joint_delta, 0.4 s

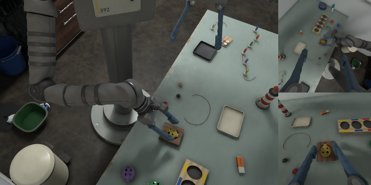R joints 43 19 -63 105 -162 72 -6, 527 107 59, 39 59 -71, 83 -55 0, 58. L joints 86 58 -44 141 -125 125 13, 383 189 376, 43 -25 -87, -44 -90 4, 124. Camera 814 -111 870, -51 15 -85, 25 97 1

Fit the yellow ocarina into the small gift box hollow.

R532573524631520585517500
